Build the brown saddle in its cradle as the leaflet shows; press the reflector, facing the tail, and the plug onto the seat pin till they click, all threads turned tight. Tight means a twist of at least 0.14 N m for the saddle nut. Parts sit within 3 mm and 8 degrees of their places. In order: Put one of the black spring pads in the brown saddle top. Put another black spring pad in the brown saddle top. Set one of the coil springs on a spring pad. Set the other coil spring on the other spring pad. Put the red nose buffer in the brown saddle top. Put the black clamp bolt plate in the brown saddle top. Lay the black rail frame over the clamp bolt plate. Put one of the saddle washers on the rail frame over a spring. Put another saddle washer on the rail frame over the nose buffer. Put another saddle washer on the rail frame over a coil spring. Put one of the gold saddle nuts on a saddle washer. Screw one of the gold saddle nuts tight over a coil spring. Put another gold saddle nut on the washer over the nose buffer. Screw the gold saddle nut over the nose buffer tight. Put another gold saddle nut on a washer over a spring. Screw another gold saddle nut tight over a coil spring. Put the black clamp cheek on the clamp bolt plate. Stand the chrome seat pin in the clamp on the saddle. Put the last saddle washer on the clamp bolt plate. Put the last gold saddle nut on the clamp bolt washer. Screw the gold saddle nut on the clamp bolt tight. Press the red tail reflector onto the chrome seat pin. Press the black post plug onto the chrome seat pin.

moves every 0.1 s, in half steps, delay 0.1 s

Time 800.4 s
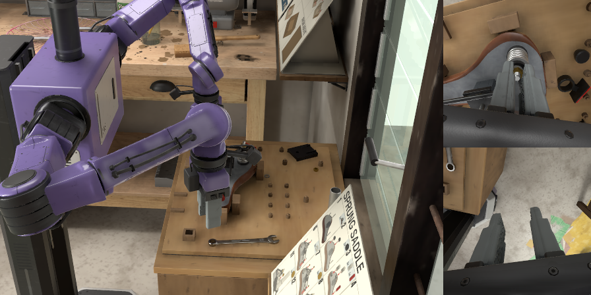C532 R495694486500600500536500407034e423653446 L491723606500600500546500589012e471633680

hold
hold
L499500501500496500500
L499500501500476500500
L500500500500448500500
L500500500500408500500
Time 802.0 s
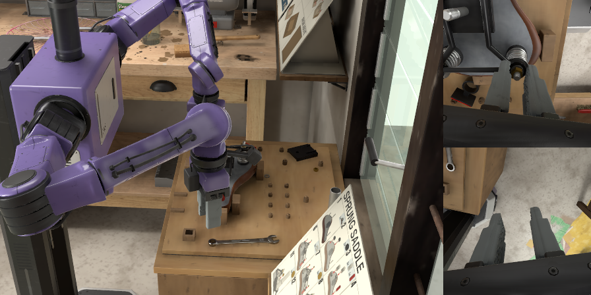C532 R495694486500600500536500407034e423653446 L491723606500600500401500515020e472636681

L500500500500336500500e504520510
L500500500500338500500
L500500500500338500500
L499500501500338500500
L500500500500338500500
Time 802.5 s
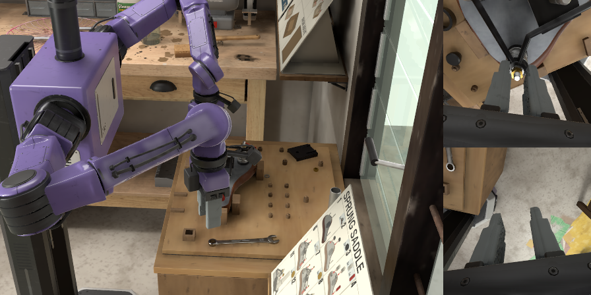C532 R495694486500600500536500407034e423653446 L491723606500600500441500419020e473640682

L500500500500338500500
L500500500500338500500
L500500500500338500500
L499500501500338500500
L499500501501338501500
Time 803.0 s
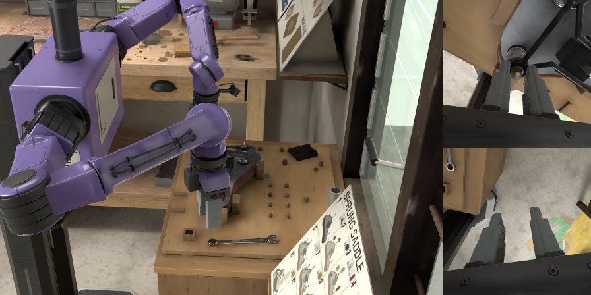C532 R495694486500600500536500407034e423653446 L491723606500600500545500411020e473643684

L500500500500342500500
L500500500500362500500
L500500500500388500500
L500500500500428500500
L500500500500462500480
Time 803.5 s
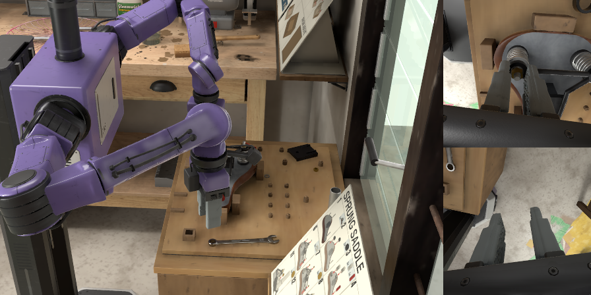C532 R495694486500600500536500407034e423653446 L491723606500600500599500488020e473646685

hold
hold
hold
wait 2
L500500500500522500500
L500500500500548500500
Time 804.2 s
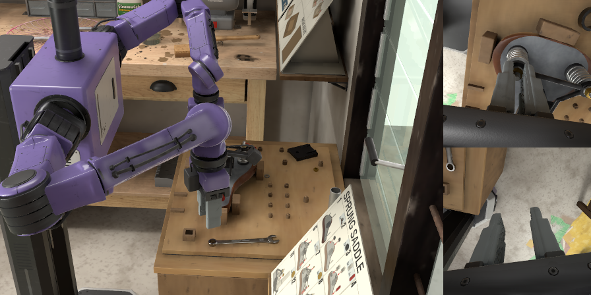C532 R495694486500600500536500407034e423653446 L491723606500600500600500505012e473646685

L500500500500586500500
L500500500500614500500
L500500500500636500500
L500500500500644500500
L500500500500648500500
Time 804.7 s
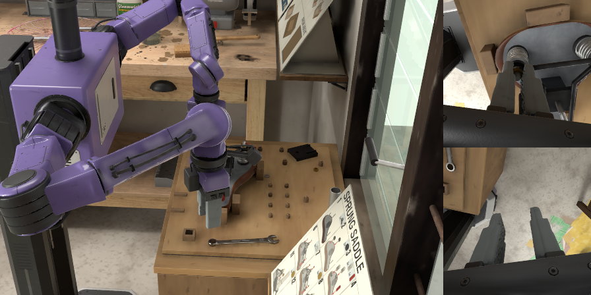C532 R495694486500600500536500407034e423653446 L491723606500600500588500452012e473644684

L500500500501648499500
L500500500499650499500
L500500500499650499500
L499500501500650500500
L499500501500650500500
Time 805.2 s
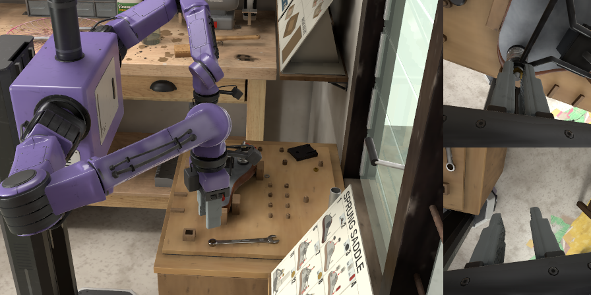C532 R495694486500600500536500407034e423653446 L491723606500600500507500400012e473641683

L499500501500650500500
L499500501500650500500
L499500501500650500500
L499500501500650500500
L499500501500650500500
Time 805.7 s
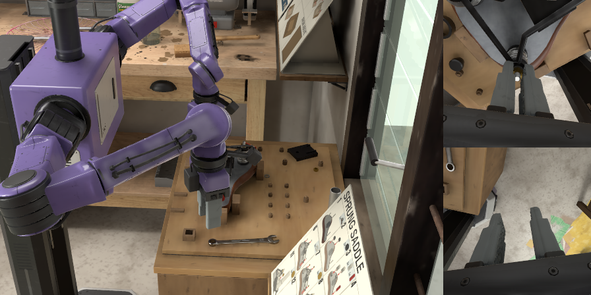C532 R495694486500600500536500407034e423653446 L491723605500600500420500441012e473638682

L499500501500650500500
L499500501500650500500
L499500501500650500500
L500500500500648500500
L500500500500648500500
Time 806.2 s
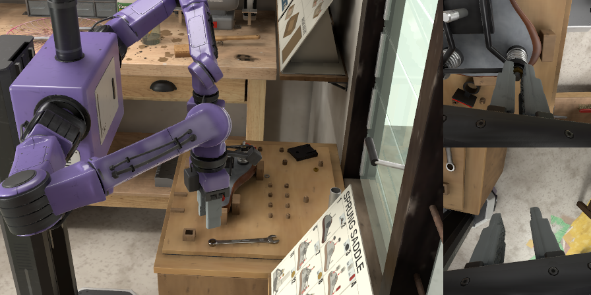C532 R495694486500600500536500407034e423653446 L491723605500600500407500536012e472636681

L500500500500650500500
L500500500500650500500
L500500500500650500500
L500500500500646500500
L500500500500628500500
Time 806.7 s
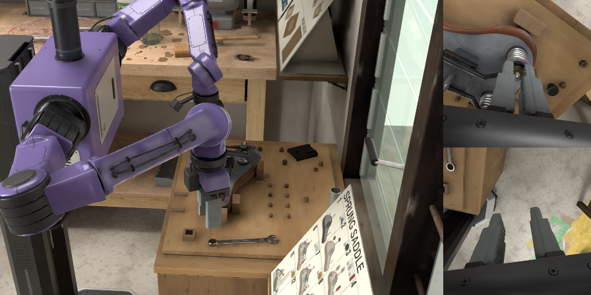C532 R495694486500600500536500407034e423653446 L491723606501600500481500598012e472634680

L500500500501602501500
L500500500501566501500
hold
L500500500500514500500
hold
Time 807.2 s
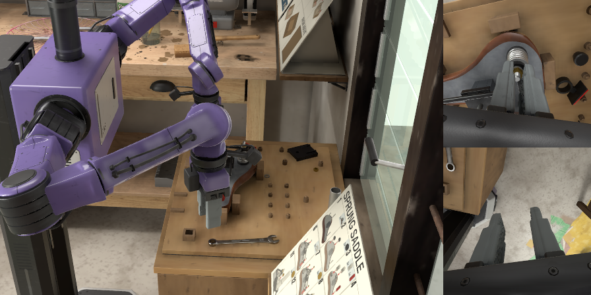C532 R495694486500600500536500407034e423653446 L491723606500600500544500590012e471633679

hold
hold
L500500500500500500510
L500500500500500500508
hold
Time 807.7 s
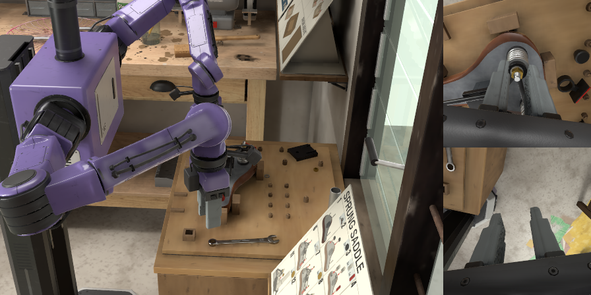C532 R495694486500600500536500407034e423653446 L491723606500600500545500589022e471633679

hold
L500500500500496500500
L500500500500476500500
L500500500500448500500
L500500500500408500500
L500500500500376500500
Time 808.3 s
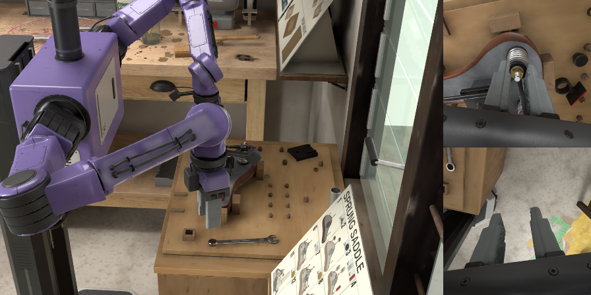C532 R495694486500600500536500407034e423653446 L491723605500600500536500593020e472633679

L500500500500354500500
L500500500500344500500
L500500500500340500500
L500500500499338499500
L499500501499338499500
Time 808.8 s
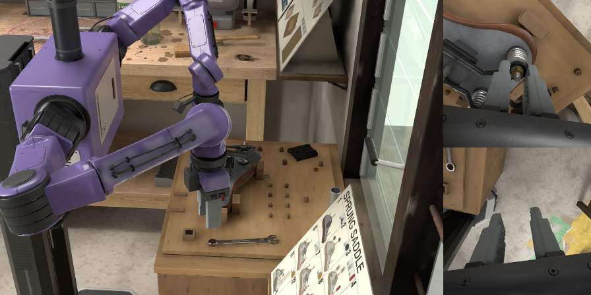C532 R495694486500600500536500407034e423653446 L491723605500600500448500585020e472635680

L499500501500338500500
L500500500500338500500
L500500500500338500500
L500500500500338500500
L500500500500338500500
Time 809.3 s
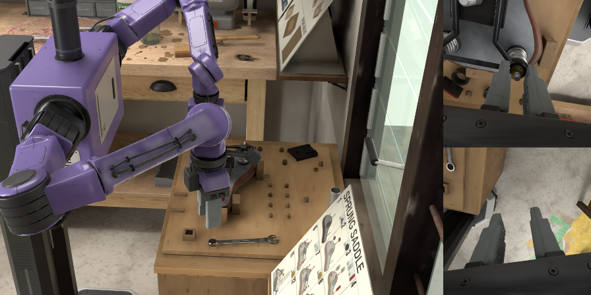C532 R495694486500600500536500407034e423653446 L491723606500600500400500493020e472637681

L500500500500338500500
L500500500500338500500
L500500500500338500500e503520509
L500500500500336500500
L500500500501336499500
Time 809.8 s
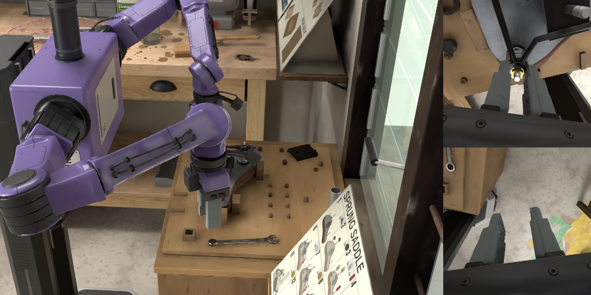C532 R495694486500600500536500407034e423653446 L491723606500600500460500408020e473639682

L500500500500338500500
L499500501500338500500
L500500500500338500500
L499500501500338500500
L500500500500342500500
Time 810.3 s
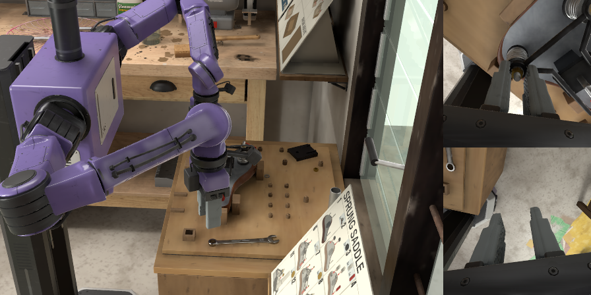C532 R495694486500600500536500407034e423653446 L491723606500600500563500422020e473643684

L500500500500362500500
L500500500500388500500
L500500500500428500500
L500500500500462500480
hold
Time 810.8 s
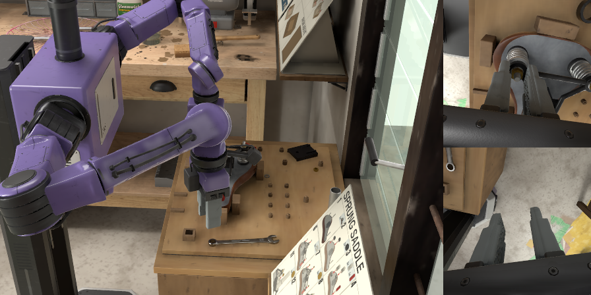C532 R495694486500600500536500407034e423653446 L491723606500600500600500499020e473646685

hold
hold
hold
hold
L500500500500522500500
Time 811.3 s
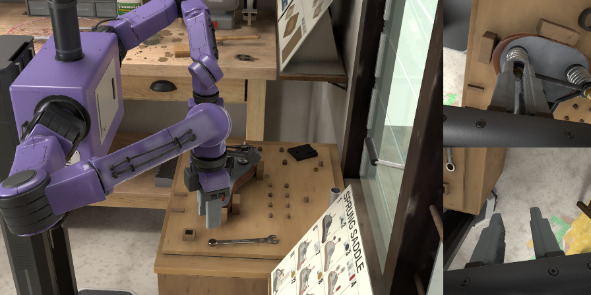C532 R495694486500600500536500407034e423653446 L491723606500600500600500505012e473646685

L500500500500546500500
L500500500500582500500
L500500500500610500500
L500500500500630500500
L500500500500640500500
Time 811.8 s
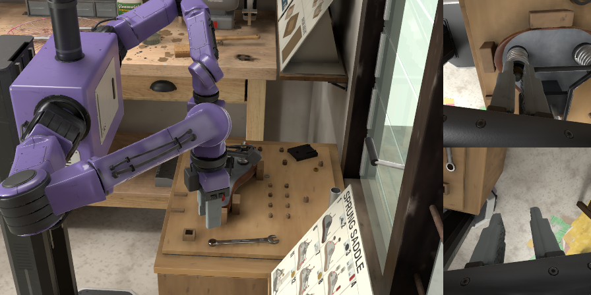C532 R495694486500600500536500407034e423653446 L491723606500600500593500462012e473645684

L500500500500642500500
L500500500500644500500
L500500500500644500500
L500500500500644500500
L500500500500644500500
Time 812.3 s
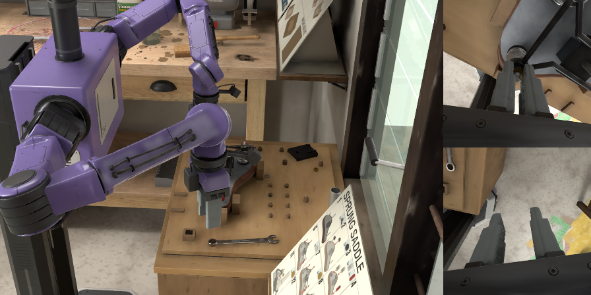C532 R495694486500600500536500407034e423653446 L491723606500600500523500403012e473642683

L499500501500644500500
L499500501500644500500
L499500501500640500500
L499500501500622500500
L499500501500600500500
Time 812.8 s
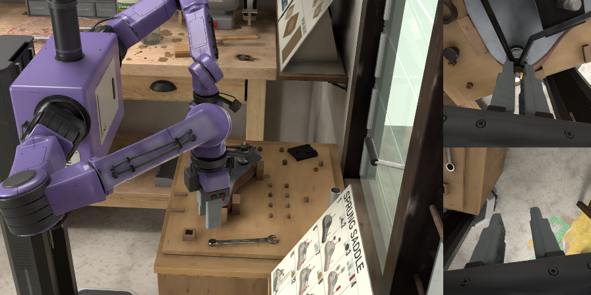C532 R495694486500600500536500407034e423653446 L491723606500600500433500425012e473639682

L499500501500578500500
L499500501500564500500
L499500501500558500500
L499500501500554500500
L499500501500552500500
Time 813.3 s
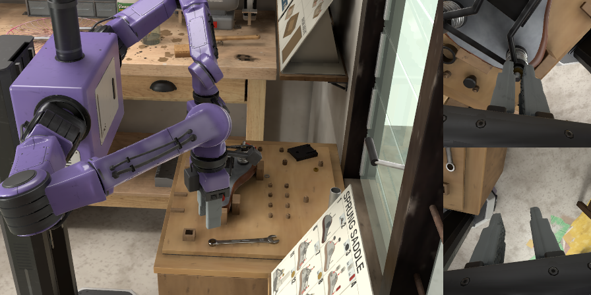C532 R495694486500600500536500407034e423653446 L491723605500600500405500468012e472638682

L500500500500552500500
L500500500500552500500
L500500500500550500500
L500500500500542500500
L500500500500532500500
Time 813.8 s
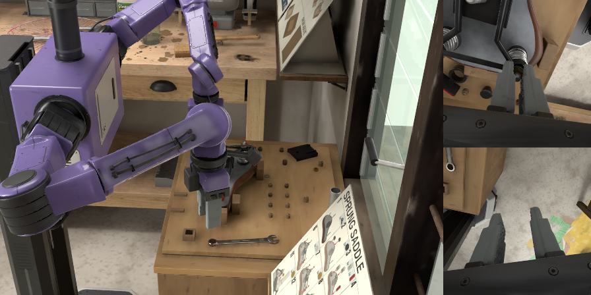C532 R495694486500600500536500407034e423653446 L491723606500600500400500501012e472637681

L500500500500524500500
L500500500500520500500
L500500500500518500500
L500500500500518500500
L500500500500518500500
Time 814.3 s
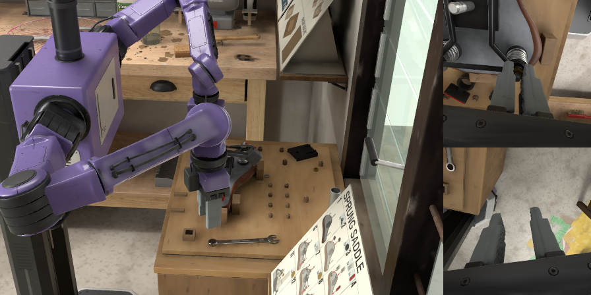C532 R495694486500600500536500407034e423653446 L491723606500600500401500517012e472636681

L500500500500518500500
L500500500500518500500
L500500500500520500500
L500500500500520500500
L500500500500520500500
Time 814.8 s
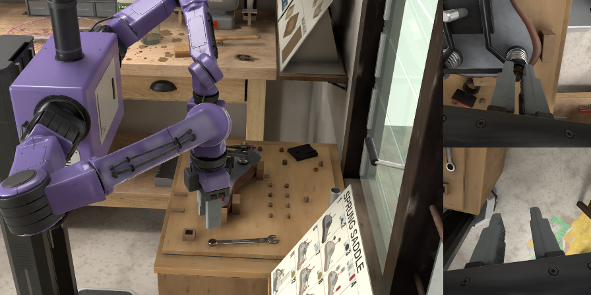C532 R495694486500600500536500407034e423653446 L491723606500600500404500528012e472636681

L500500500500518500500
L500500500500518500500
L500500500500518500500
L500500500500498500500
hold
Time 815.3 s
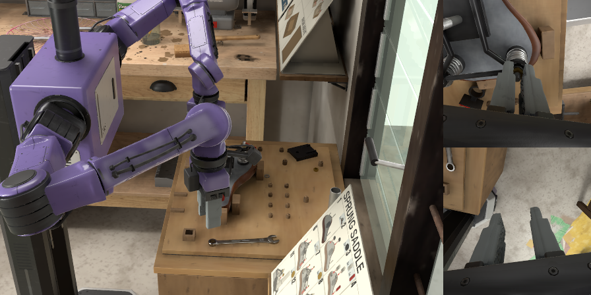C532 R495694486500600500536500407034e423653446 L491723606500600500408500538012e472636681

hold
hold
hold
L500500500500498500510
L500500500500498500508
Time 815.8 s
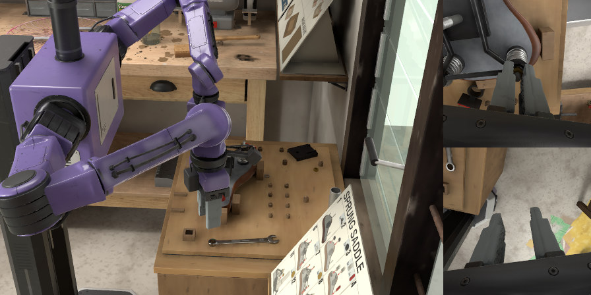C532 R495694486500600500536500407034e423653446 L491723605500600500406500535012e472636681

hold
hold
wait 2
L508476503500492500500
L520458509500482500500
L543452517500460500500
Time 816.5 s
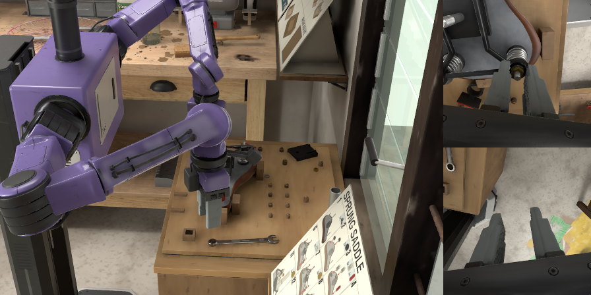C532 R495694486500600500536500407034e423653446 L491722606500600500406500533020e472636681

L563462523500438500500
L581472527500422500500
L590478530500416500500
L591480532500412500500
L591482532500412500500
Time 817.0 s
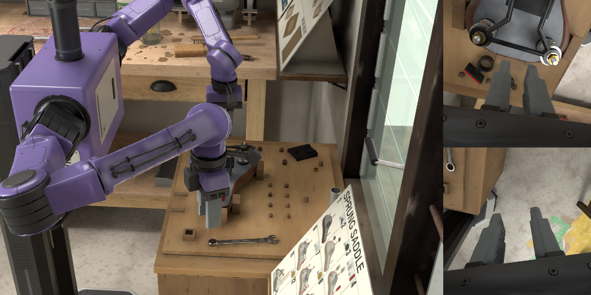C532 R495694486500600500536500407034e423653446 L504715610500600500400500490020e470635683

L591484532501412499500
L591488532501412499506
L591496532501412499500
L593506533500412500511
L593522533500412500500
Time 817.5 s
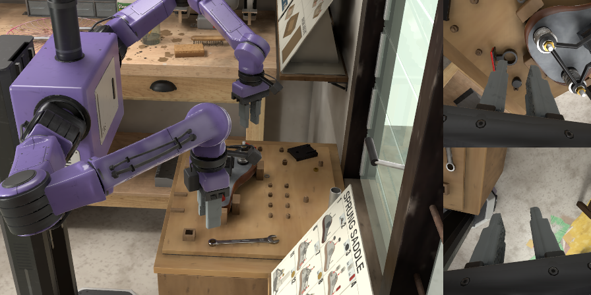C532 R495694486500600500536500407034e423653446 L522713616500600500423500436038e472636681

L593536533500412500512
L593546533501412499500
L591554532500412497512
L591558532500412497500
L591560532500412497512
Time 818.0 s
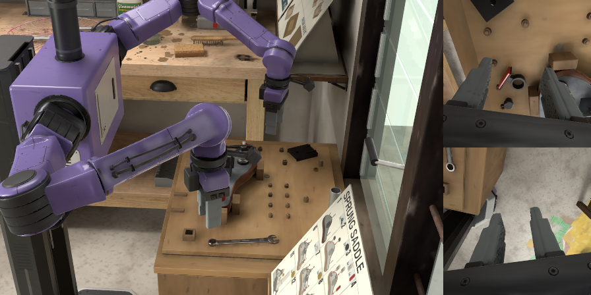C532 R495694486500600500536500407034e423653446 L540720623499600500473500404062e478641675

L593560530501412499500
L590560530501414499507
L579552527501424499500
L563544523500440497500
L541528514500460497500
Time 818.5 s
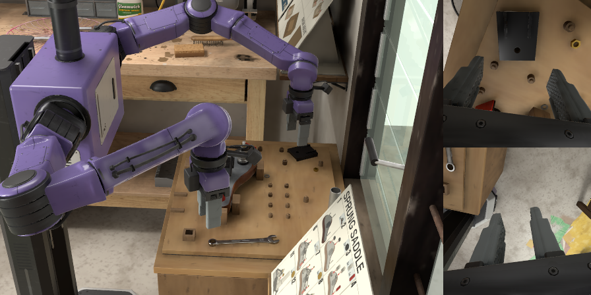C532 R495694486500600500536500407034e423653446 L557731628499600500529500404081e486651666

hold
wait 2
L501500501
hold
hold
L500520503500502500492
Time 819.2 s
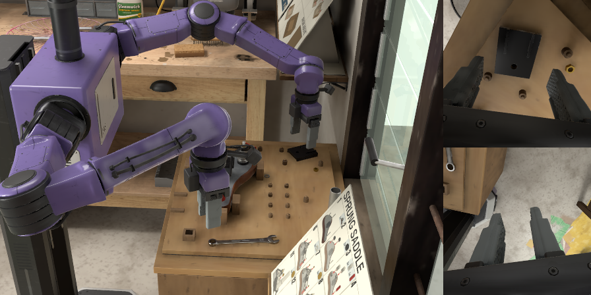C532 R495694486500600500536500407034e423653446 L561734630500600500542500409081e488655663

L500540503500502500490
L498556504
L500558503
L499548501
L500536500
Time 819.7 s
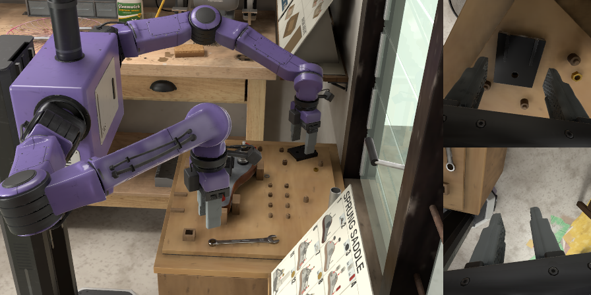C532 R495694486500600500536500407034e423653446 L561741630500600500541500409071e489658663

L500524500
L500516500
hold
hold
hold
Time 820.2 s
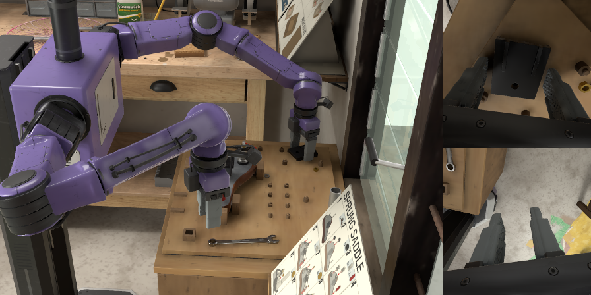C532 R495694486500600500536500407034e423653446 L561746630500600500541500409071e489661662

L499500499500500500479
hold
hold
L500500500
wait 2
L500476500
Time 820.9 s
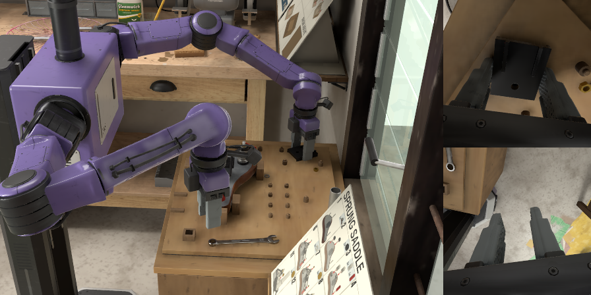C532 R495694486500600500536500407034e423653446 L561746630500600500541500409058e489661662

L496452498500502500500
L482422490500516500500
L459406478500534500500
L433406462500556500500
L411414450500574500500
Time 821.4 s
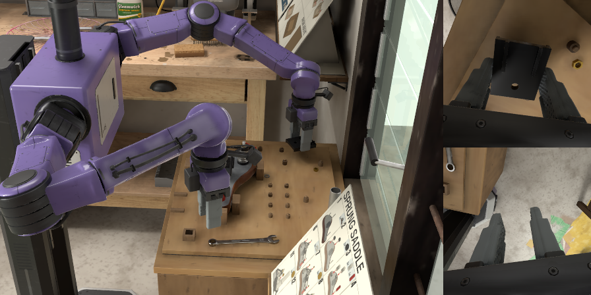C532 R495694486500600500536500407034e423653446 L558735628500600500532500405058e487655665

L397424441501586501500
L390430439501592501500
L388434438501594501500
L388436438500594503500
L387442437500596503500
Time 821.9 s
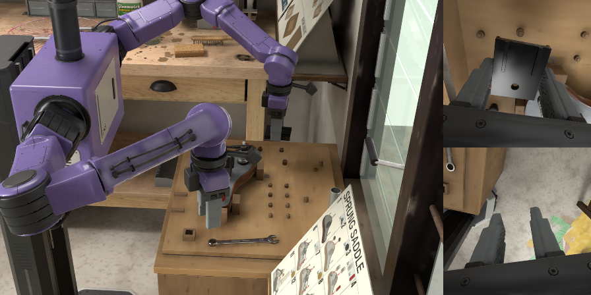C532 R495694486500600500536500407034e423653446 L538721617501600500475501403058e481643672

L387448437500596503500
L388458435500596500500
L388466435500596500500
L388474435500594500500
L387478437500594503500
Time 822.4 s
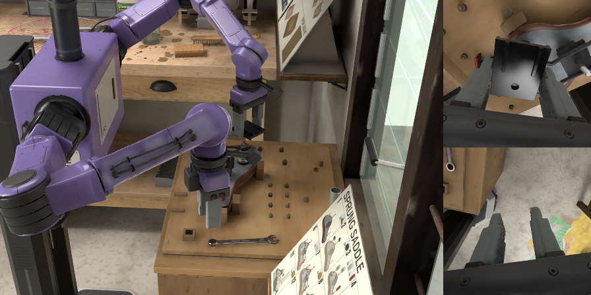C532 R495694486500600500536500407034e423653446 L517712605501600500422501437058e476635675

L388480438500594503500
L391480438500594503500
L404482445500584500500
L420486454500568500500
L447492470500544500500
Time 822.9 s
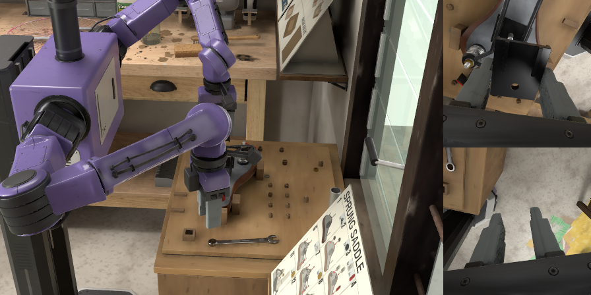C532 R495694486500600500536500407034e423653446 L496708593501600500400501493058e475631671

L471496484499524501500
hold
hold
hold
hold
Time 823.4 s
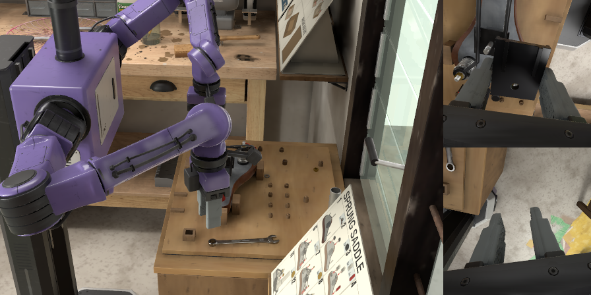C532 R495694486500600500536500407034e423653446 L491707590500600500400500507058e475630670

L514506492
L530514485
L543520478501500501500
L549522476
L546522476
L543524478
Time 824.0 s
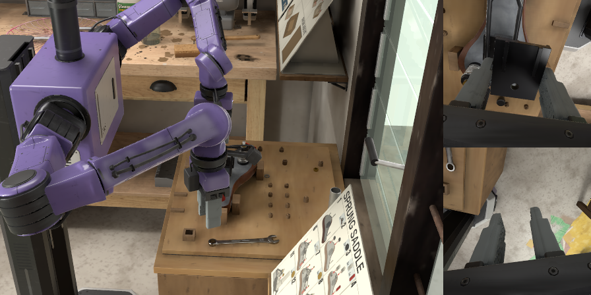C532 R495694486500600500536500407034e423653446 L497710587499600500400499507058e478631666

L530524485
L519526491
L509526497
L501528499
L500538500
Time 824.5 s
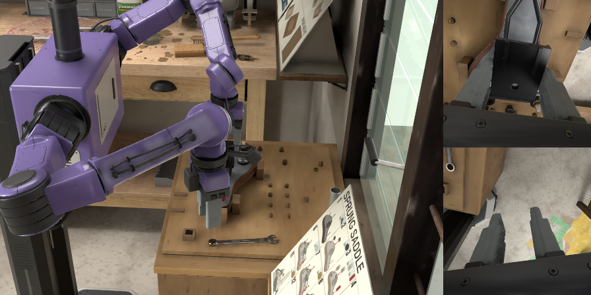C532 R495694486500600500536500407034e423653446 L503715584499600500400499507058e482634661

L500546500
L500544500
L500536500
hold
hold
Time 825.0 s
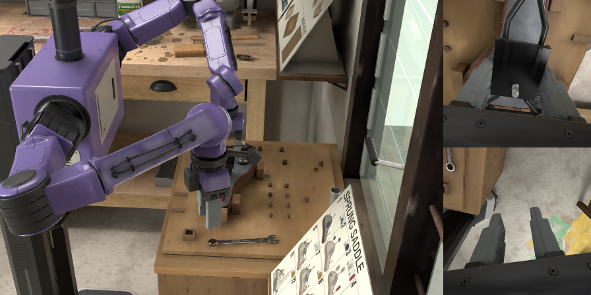C532 R495694486500600500536500407034e423653446 L503723584500600500400499507058e484637660

L499504501
hold
hold
hold
L500498500500500500510
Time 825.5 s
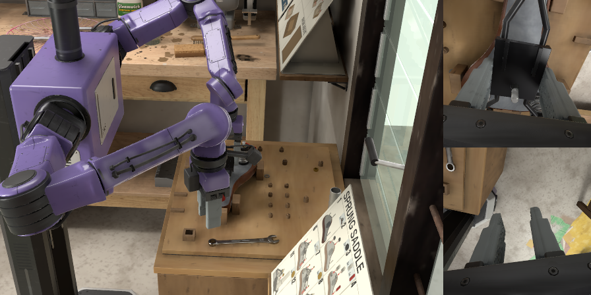C532 R495694486500600500536500407034e423653446 L503724584500600500400500507058e484638660

hold
hold
L500500500
L500498500
L500482500
L500462500
